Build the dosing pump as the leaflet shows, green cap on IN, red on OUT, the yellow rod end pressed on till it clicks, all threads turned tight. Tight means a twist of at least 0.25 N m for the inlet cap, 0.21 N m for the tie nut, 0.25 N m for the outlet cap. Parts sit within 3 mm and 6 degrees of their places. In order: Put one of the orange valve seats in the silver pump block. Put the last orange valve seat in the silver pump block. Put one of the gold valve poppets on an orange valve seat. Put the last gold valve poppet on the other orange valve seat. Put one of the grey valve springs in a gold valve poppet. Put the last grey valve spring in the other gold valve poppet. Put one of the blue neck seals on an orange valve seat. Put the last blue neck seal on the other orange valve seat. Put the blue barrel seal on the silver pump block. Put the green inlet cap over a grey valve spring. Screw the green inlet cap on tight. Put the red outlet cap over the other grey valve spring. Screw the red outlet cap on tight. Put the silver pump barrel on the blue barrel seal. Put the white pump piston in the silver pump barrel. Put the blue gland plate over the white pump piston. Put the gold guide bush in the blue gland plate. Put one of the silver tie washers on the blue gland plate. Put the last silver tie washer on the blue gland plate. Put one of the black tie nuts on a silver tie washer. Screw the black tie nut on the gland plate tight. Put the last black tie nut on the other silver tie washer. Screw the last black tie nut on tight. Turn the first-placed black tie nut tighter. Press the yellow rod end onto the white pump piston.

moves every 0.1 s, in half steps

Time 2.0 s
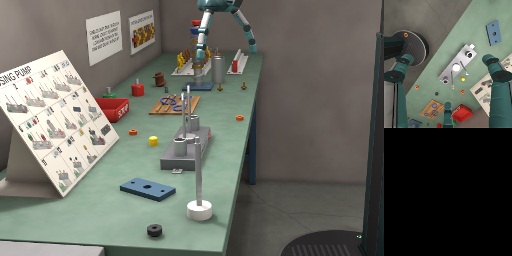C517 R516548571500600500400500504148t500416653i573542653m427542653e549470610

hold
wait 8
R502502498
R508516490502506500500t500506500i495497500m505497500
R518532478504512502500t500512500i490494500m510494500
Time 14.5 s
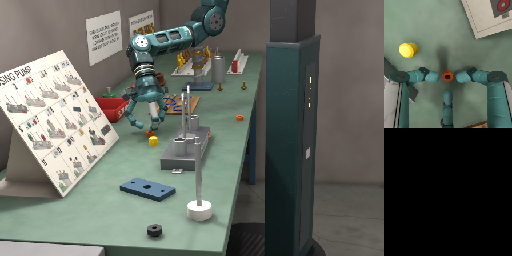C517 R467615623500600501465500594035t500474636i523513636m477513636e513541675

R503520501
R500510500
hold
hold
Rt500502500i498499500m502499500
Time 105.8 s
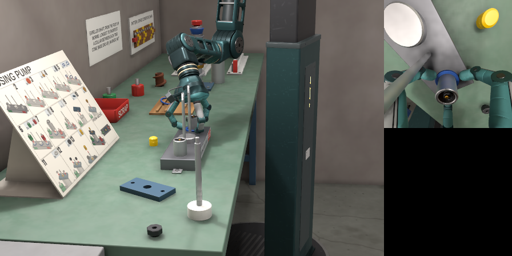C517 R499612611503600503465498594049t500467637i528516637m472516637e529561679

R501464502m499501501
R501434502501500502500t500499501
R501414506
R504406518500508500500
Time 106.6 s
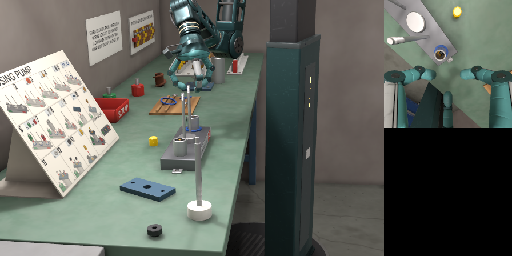C517 R501583622504600503481498598051t500466638i530517639m471517638e530561681

R500492600504534494500
R492506606504536494500
R486514605504536494500
R483520602504536494500
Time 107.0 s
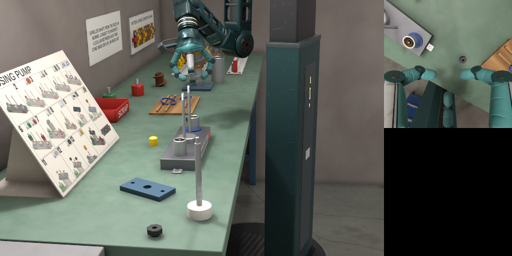C517 R500583644509600502507497600051t500466638i530517639m471517638e540562693

R481524603506536495500
R481526603506536495500
R481528603506536495500
R482530604505534497500
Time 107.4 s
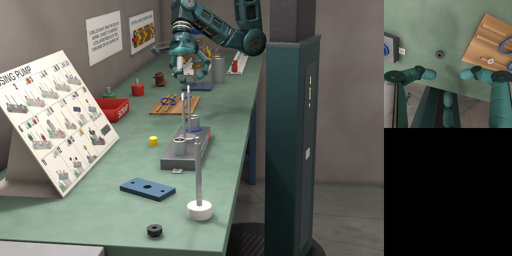C517 R497588666515599502534493594051t500466638i530517639m471517638e551561695

R482530604505534497500
R484532604505536497500
R488532604504536498500
R491534605503536501500
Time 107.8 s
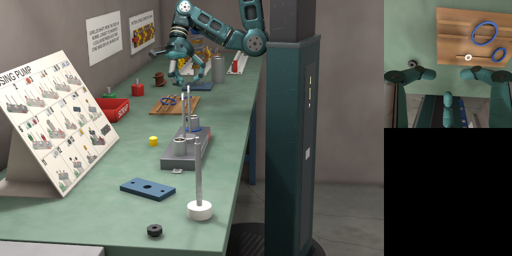C517 R494594689517599499557491581051t500466638i530517639m471517638e553561688

R491534605503536501500
R491534605501536502500
R493532604500534504500
R495532600496534506500
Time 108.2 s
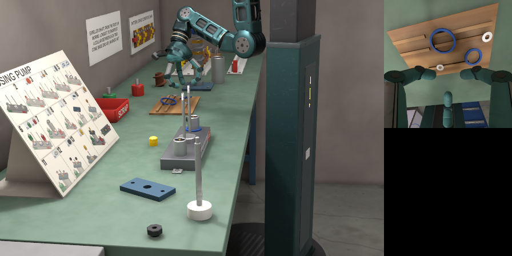C517 R492601710515599494577493563051t500466638i530517639m471517638e547561685

R495530591496532506500
R497522571495524504500
R499514547497514504500
R498508523499506503500
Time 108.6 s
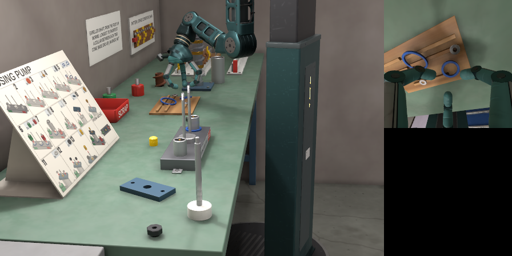C517 R492606725509599487588498548051t500466638i530517639m471517638e540562689

hold
hold
hold
R500512500
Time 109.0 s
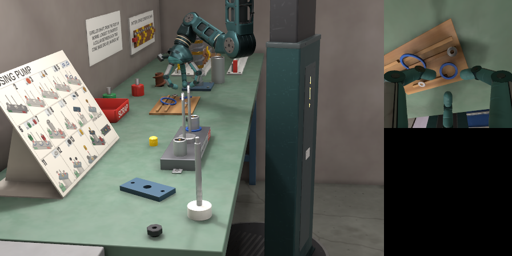C517 R492606726509599487588498547051t500466638i530517639m471517638e540562689

R502524499502500499500
R505534497
R505536496
R505532496
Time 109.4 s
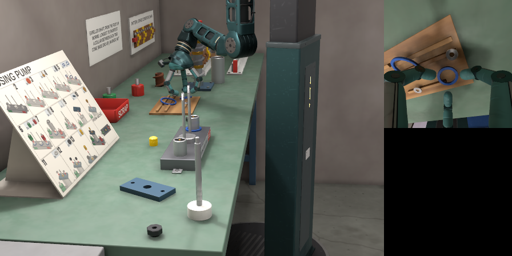C517 R492613726509599488588498547051t500466638i530517639m471517638e541562688

R501522497
R500510500
hold
hold
hold
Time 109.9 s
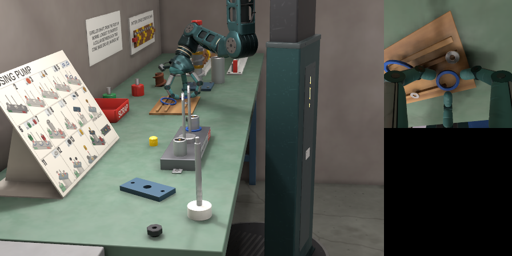C517 R493616725509599488588498547051t500466638i530517639m471517638e541562687

R500500500t500506498i495497497m504497498
R500502500
R500504500i496498498
Rt500501500i496498500m504498500
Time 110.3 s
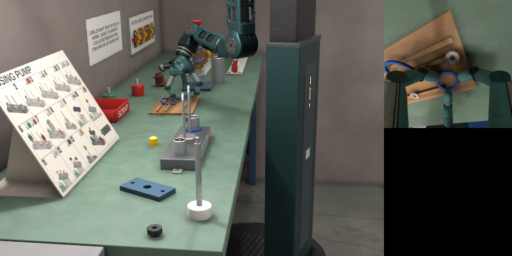C517 R493616725509599488588498547041t500472636i525515636m474515636e541562687

R502502499t500495502i496498500m501500500
R502504499i496498500
Rt500504499i499499499m502499499
Rt500509496i496498497m505497497
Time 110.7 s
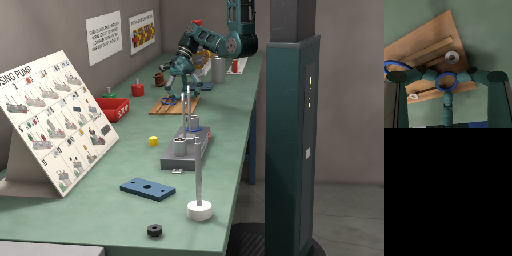C517 R493616725509599488588498547041t500470638i524514637m475515636e541562687

Rt500509497
Ri495497497m506497497
R500498500i494496497m506497498
R498484501501500502500t500507497i493496496m507496497
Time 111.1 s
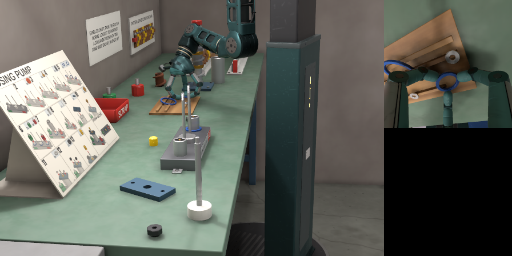C517 R493616725509599488588498547040t500472637i524514637m475515636e542562687

R494470501i492496496m508496497
R488462488501494502500m509496496
R477460471504488503500i496498498m504497498
R464466444506482504500t500503500i498499500m503498500
